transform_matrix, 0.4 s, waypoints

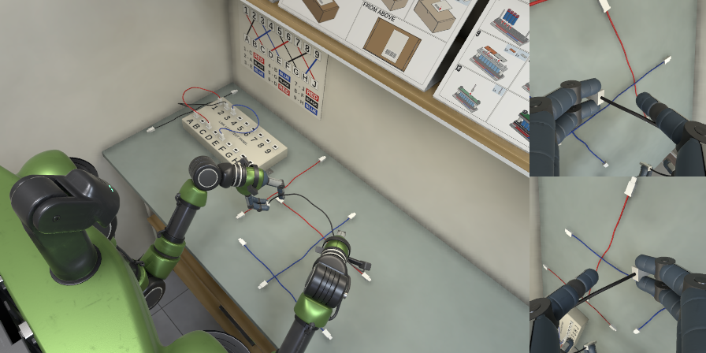R 571 -56 149, 44 26 -86, -74 -44 -51, 38, tips 0 -29 146, 12 26 147, -12 26 146. L 566 189 150, 45 -25 -86, 74 -43 51, 36, tips 0 28 146, 12 -25 146, -12 -25 146. Base. Camera 9 -428 1218, 42 49 -76, 76 -65 0
right matrix: 0.513 -0.735 0.443 0.571 -0.859 -0.443 0.258 -0.056 0.007 -0.513 -0.859 0.149; gripper: 0.038; thumb: 0.000 -0.029 0.146; index: 0.012 0.026 0.147; middle: -0.012 0.026 0.146
left matrix: 0.498 0.742 0.449 0.566 0.867 -0.430 -0.251 0.189 0.007 0.514 -0.858 0.150; gripper: 0.036; thumb: 0.000 0.028 0.146; index: 0.012 -0.025 0.146; middle: -0.012 -0.025 0.146
base: 0.000 0.000 0.000

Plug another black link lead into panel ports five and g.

right matrix: 0.719 -0.442 0.536 0.561 -0.683 -0.593 0.426 0.003 0.129 -0.673 -0.729 0.197; index: 0.012 0.027 0.147
left matrix: 0.472 0.661 0.583 0.583 0.877 -0.422 -0.230 0.208 0.094 0.620 -0.779 0.199; index: 0.012 -0.026 0.146; middle: -0.012 -0.026 0.147
